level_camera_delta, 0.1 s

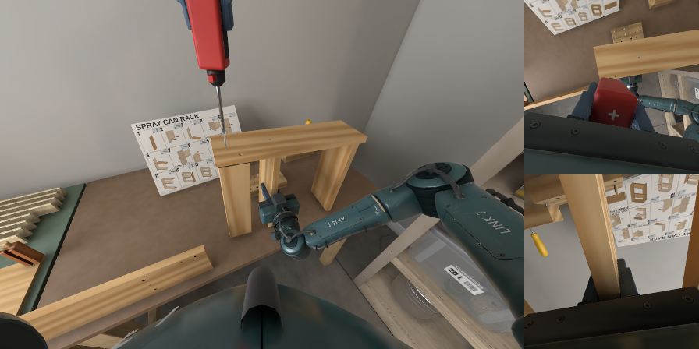R 18 413 398, -31 2 95, -95 1 -31, 19. L -74 1 330, 0 97 23, 100 2 -8, 42. Base. Head 0 42. Camera 569, 0 67 74, 100 0 0

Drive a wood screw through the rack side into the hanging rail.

R500497500501500498482 L523505510500501500490 B500500500
